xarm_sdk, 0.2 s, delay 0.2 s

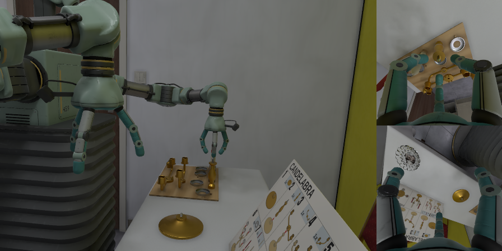R 329 -329 309, 0 0 -100, 0 100 0, 142, tips 0 -82 147, 71 41 147, -71 41 147. L 555 274 166, -1 0 -100, 3 -100 0, 51, tips 0 34 146, 29 -17 147, -29 -17 147. Base. Camera 551 -845 464, -9 98 -17, 99 10 4
right.set_servo_cartesian([328.9, -329.2, 308.6, 180.0, -0.1, 180.0])
right.set_gripper_position(850)
right.move_thumb(0.0, -81.8, 146.7)
right.move_index(70.7, 40.8, 146.7)
right.move_middle(-70.7, 40.8, 146.7)
left.set_servo_cartesian([555.5, 274.3, 166.2, -179.8, 0.4, 1.7])
left.set_gripper_position(307)
left.move_thumb(0.0, 34.3, 146.2)
left.move_index(28.9, -16.7, 146.6)
left.move_middle(-28.9, -16.6, 146.6)
base.move(0.0, 0.0, 0.0)

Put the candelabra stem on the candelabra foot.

right.set_servo_cartesian([329.1, -329.0, 308.6, 180.0, -0.2, 180.0])
left.set_servo_cartesian([555.0, 276.1, 97.8, -179.9, 0.3, 1.8])
left.move_thumb(0.0, 34.5, 146.2)
left.move_index(29.2, -16.9, 146.6)
left.move_middle(-29.2, -16.7, 146.7)
base.move(-0.1, 0.0, 0.0)
